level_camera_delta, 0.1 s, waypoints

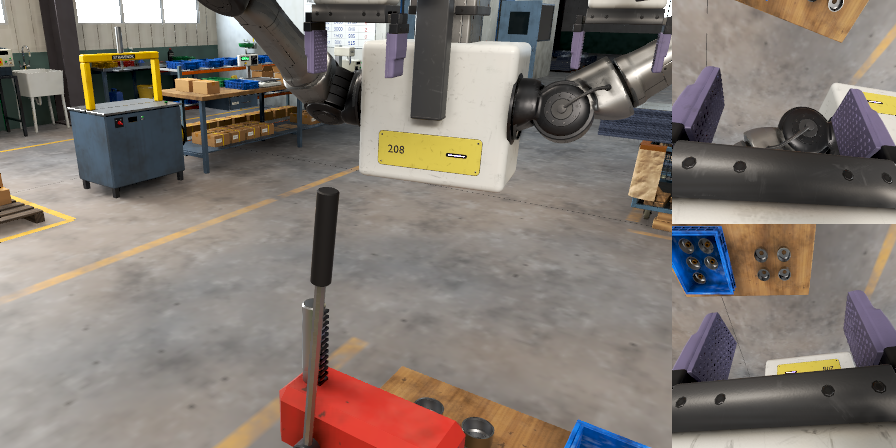R 24 56 723, 0 100 0, -90 0 43, 94. L 400 54 825, 0 100 0, -90 0 43, 94. Base. Camera 821, 1 35 94, 100 -1 0

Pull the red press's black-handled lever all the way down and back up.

R498500500500500500500 L499500500500500500500 B502511515
